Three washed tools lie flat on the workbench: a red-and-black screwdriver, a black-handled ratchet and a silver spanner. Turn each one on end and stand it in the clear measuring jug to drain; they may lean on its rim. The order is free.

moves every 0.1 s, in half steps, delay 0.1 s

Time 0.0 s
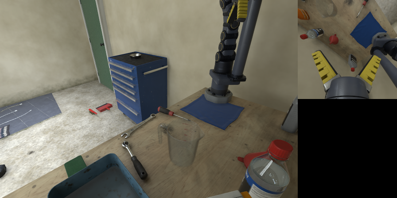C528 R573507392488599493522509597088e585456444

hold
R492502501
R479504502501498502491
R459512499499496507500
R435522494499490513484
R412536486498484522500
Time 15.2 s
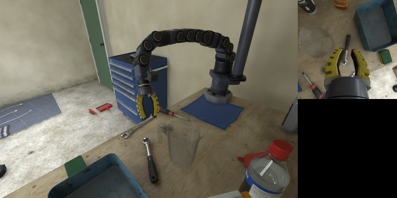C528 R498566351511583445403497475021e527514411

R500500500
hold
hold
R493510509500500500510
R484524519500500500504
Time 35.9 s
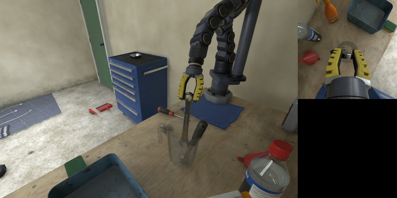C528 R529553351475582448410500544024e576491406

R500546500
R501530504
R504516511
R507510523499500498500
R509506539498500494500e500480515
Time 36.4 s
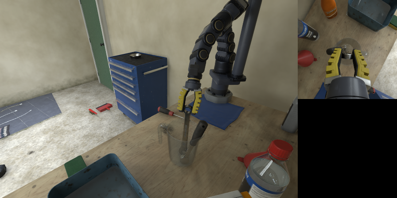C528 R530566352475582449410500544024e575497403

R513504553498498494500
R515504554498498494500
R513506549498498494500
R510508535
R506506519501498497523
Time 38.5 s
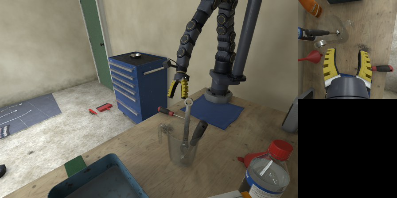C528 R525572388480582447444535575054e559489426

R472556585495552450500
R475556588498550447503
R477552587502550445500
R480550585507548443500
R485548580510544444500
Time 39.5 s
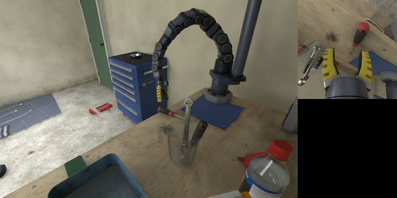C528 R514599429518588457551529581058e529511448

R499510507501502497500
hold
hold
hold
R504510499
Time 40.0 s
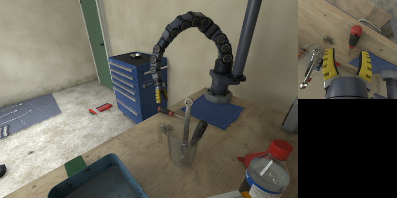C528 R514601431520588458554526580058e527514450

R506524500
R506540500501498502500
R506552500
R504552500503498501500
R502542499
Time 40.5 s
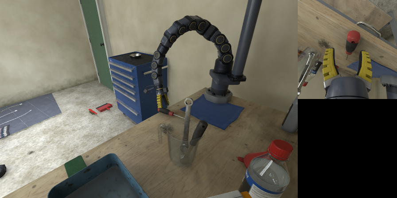C528 R515611431520589458553526581058e525520450

R502530499
R500518500
hold
hold
R498500501500500500460
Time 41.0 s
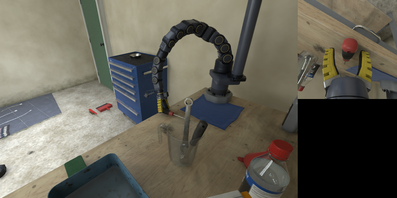C528 R516617431520589459553526581058e524526451

R500500500500500500460
R500500500500500500460
R499500498500500500468
hold
hold
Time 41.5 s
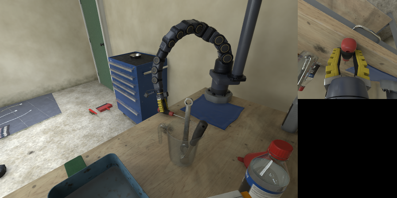C528 R516616431520589459553526581028e524526451

hold
R500488500
R499472498499500503500
R496446489499498507500e516450487
R493424477498494512500e528430474
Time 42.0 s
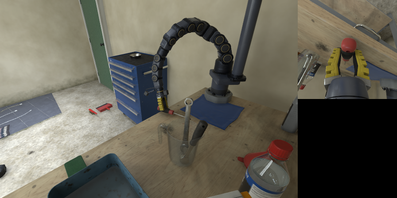C528 R515612431518589459552527581028e525523450

R488408455498484527500
R479402433495474541500
R479404422496468549500
R481410419498464553500
R482412417499462552500
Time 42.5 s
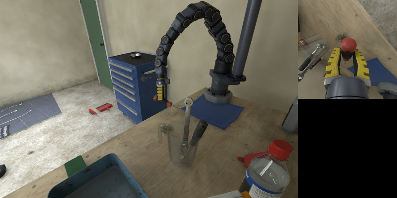C528 R511590417500591458528541587028e538503438

R485410413501460551500e561446458
R486412413502460549500e557454460
R490410411503458544500
R494410410506458541500
R500410409508456540500
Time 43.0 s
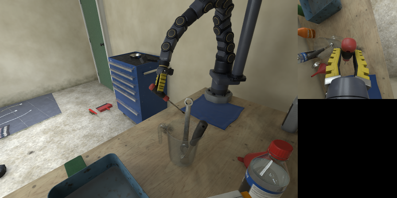C528 R507563391474584452468539586028e555489426

R507412409506452536500
R511416409505448535500
R518420411505442533500
R525428417502438527500
R530444425500438522500
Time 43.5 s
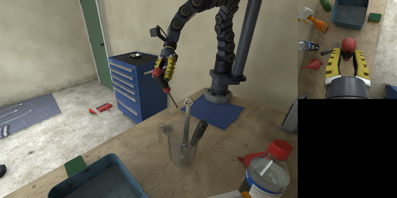C528 R511541367473577443422517560028e565484418

R531458433498442516500
R533478442496452510500
R527494450494466507500
R518510465496482501500
R508512477
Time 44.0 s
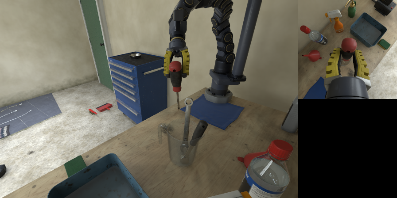C528 R519533350491573432402507521028e561485416

R503508490
hold
hold
hold
R498510501
R497524499498498501500
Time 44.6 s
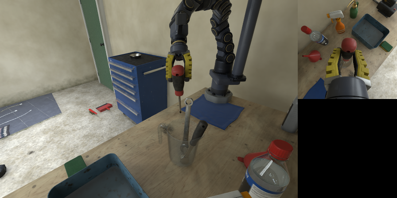C528 R520535348492573432402508520028e560487415

R499546496495494504500
R499566496493492505500e490528487
R497586499495494504500
R499598498499496503500
R497598499
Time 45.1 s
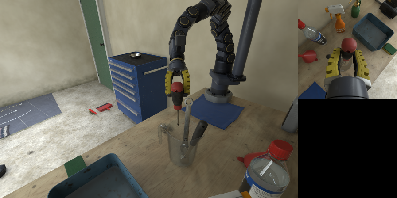C528 R520550348493570429401506515028e558493412

R500590500500498500500
R500582500
R498570501
R498556501
R501544502
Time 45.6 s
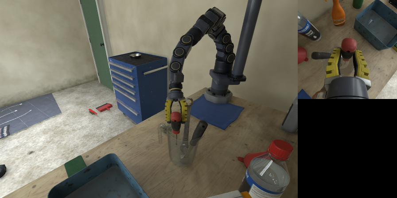C528 R520571348494570428401505514028e553508409

R500526500
R500516500500500500525
R500508500
hold
hold
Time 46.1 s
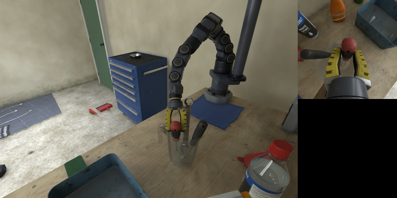C528 R520580348494570428401505514028e551514408

hold
hold
hold
hold
R499490509
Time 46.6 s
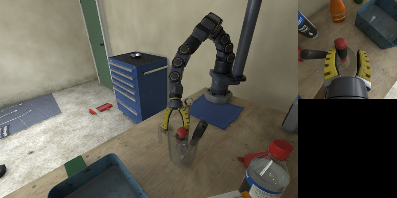C528 R520580348494570428401505514048e551514408

R500476517
R504452531e523454508
R507430545500500500506
R506412553
R506406553
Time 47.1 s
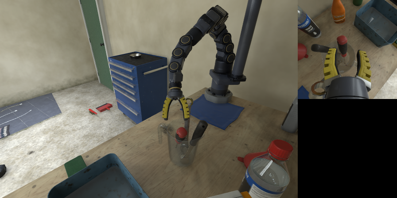C528 R520571354493569428401505514054e556505411

R505414543
R505432533
R504454522
R503472512
R500488504
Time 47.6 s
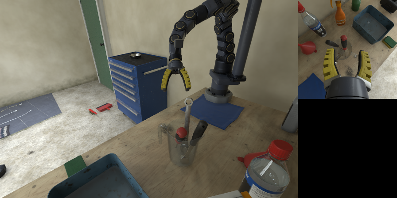C528 R521550365494569428401505514055e564491417

hold
hold
hold
hold
hold
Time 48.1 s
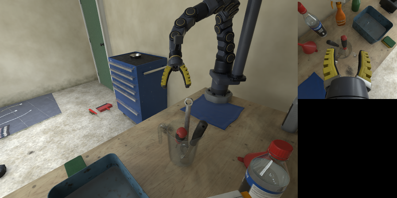C528 R521549365494570428401505514055e564490417

hold
hold
hold
hold
hold
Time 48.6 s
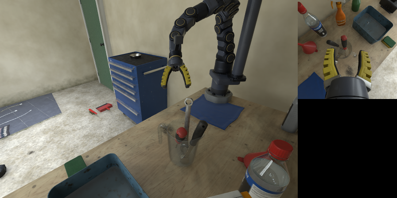C528 R521549365494570428401505514055e564490417

done
